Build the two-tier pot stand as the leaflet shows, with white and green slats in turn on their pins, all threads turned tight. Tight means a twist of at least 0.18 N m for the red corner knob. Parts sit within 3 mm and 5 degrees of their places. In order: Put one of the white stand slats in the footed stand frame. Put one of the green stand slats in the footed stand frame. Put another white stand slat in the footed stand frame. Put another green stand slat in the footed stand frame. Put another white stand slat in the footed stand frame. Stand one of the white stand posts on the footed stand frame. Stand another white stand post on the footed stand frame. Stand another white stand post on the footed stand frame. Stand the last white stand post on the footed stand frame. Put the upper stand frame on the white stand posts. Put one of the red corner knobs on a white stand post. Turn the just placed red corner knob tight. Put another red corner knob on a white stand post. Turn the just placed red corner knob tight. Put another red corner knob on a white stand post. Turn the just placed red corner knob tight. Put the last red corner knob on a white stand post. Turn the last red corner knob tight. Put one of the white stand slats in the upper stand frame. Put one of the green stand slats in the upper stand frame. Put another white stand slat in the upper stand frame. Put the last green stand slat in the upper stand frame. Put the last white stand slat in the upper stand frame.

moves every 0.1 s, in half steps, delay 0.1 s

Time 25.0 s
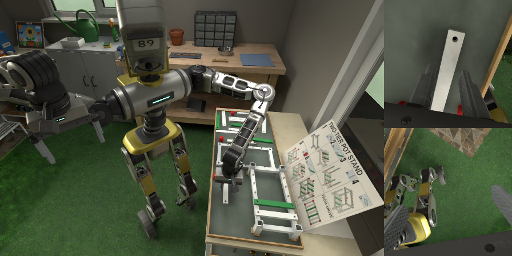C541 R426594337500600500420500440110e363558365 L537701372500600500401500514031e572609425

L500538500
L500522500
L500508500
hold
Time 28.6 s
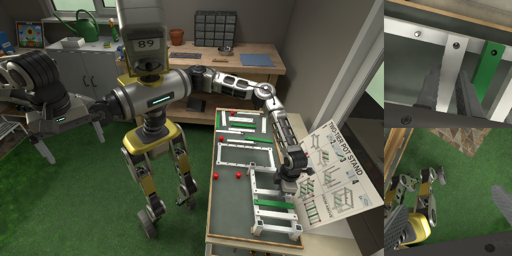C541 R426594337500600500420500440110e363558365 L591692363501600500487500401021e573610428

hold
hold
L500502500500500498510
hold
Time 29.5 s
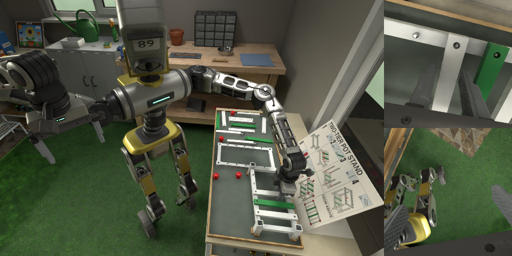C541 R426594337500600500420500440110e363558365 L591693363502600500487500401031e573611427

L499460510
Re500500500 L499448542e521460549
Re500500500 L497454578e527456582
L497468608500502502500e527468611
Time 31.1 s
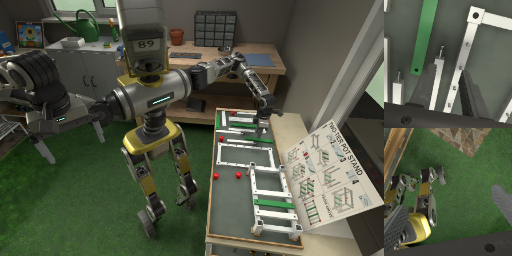C541 R426594337500600500420500440110e363558365 L589687452501600499485500401031e558608510

L496526628
L498528628
L497530620e436498534
L498530592e455504521
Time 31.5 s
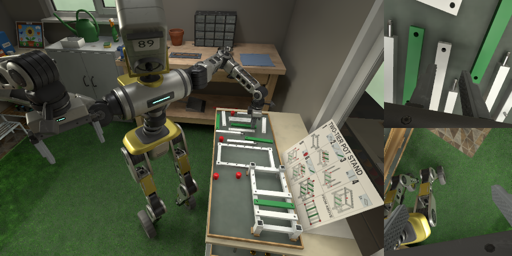C541 R426594337500600500420500440110e363558365 L588693480500600500484500401031e540610523

L500528560e477508509
L500518528e488504505
Le496498502
L500500500
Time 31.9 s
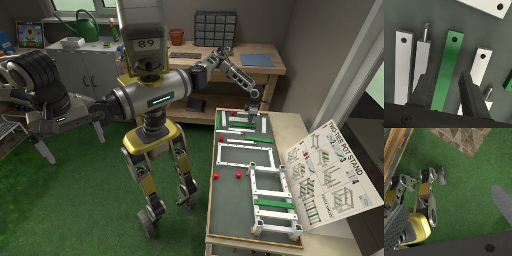C541 R427594337500600500420500440110e363558365 L588698491500600500484500401031e533611526

hold
L500502500
L500520500
L498538500
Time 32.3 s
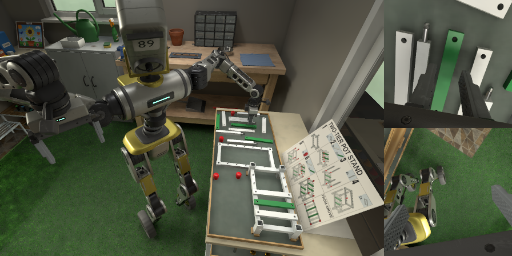C541 R426594337500600500420500440110e363558365 L588698491500600500484500401031e534611526

L500544500
L500538498
L500522500
hold
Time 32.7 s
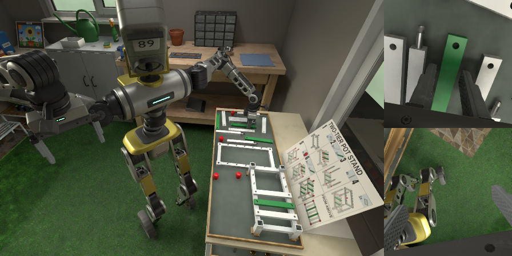C541 R427594337500600500420500440110e363558365 L588707491500600500484500401031e537612524

L500500500
hold
L500500500500500500469
hold
hold
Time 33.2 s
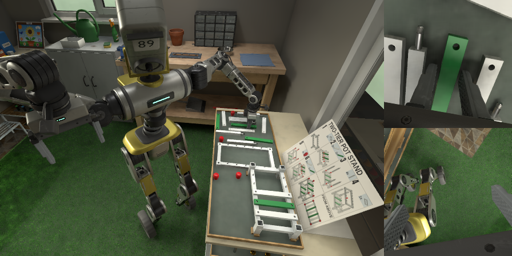C541 R426594337500600500420500440110e363558365 L588707491500600500484500401021e538612524

hold
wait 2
L500480496e490500505
L501460488e486496507
L503450452e502496500
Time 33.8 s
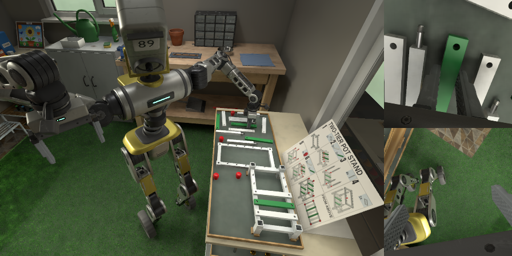C541 R427594337500600500420500440110e363558365 L588704491500600500484500401021e537612524

L503450414
L505454385
L506462373
L506468369498498500500e579498445
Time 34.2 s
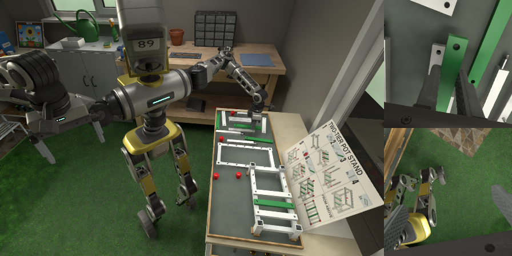C541 R426594337500600500420500440110e363558365 L589694471500600500484500401021e542611521

L506472367e582496433
L506474367
L506474367500498500500
L506478367
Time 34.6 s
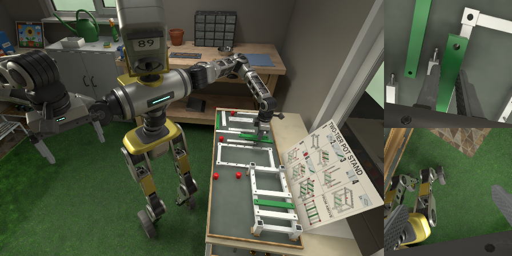C541 R426594337500600500420500440110e363558365 L590688443500600500485500401021e560608507

L506480367
L506484367
L506486365498498500500
L504490366
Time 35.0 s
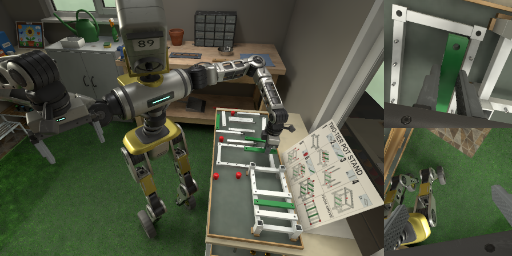C541 R426594337500600500420500440110e363558365 L591684414500600500486500401021e575602482

L506492365
L506502367
L504512374
L504524406
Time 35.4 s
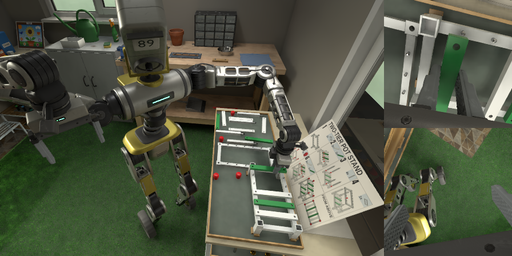C541 R426594337500600500420500440110e363558365 L592684385499600500487500401021e580602454

L505532444
L503522476
L502508494
L502500502500498500500
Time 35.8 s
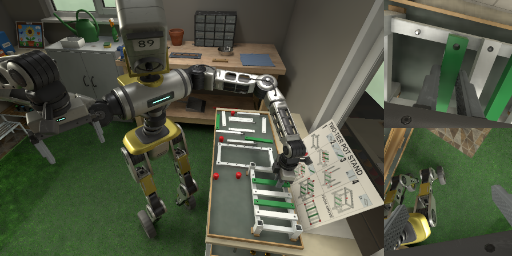C541 R427594337500600500420500440110e363558365 L592689374500600500487500401021e577606439

hold
L502500502
L502508502
L502516502
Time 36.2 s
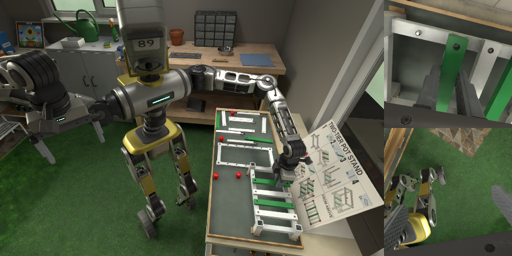C541 R426594337500600500420500440110e363558365 L593689374499600500488500401021e577606439

L502520500502500498500
L500518500
L500512500500500500500
hold
